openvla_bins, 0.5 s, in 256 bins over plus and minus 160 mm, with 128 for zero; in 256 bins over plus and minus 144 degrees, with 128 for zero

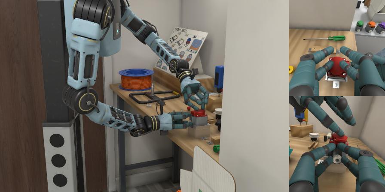R 176 93 1473, 94 -10 33, 34 9 -94, 3, tips 19 -10 129, 19 9 128, -19 17 130, -19 -16 131. L 229 34 1467, 35 75 -56, -91 12 -40, 11, tips 19 14 131, 19 -14 131, -19 -14 131, -19 14 131. Base. Camera 575, -1 -96 -28

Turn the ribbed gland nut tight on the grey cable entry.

129 128 125 137 127 131 0 128 123 130 128 136 131 128 134 131 128 122 131 128 128 128 128 128 128 27 128 128 128 128 128 128 128 129 128 128 128 128 128 128 128
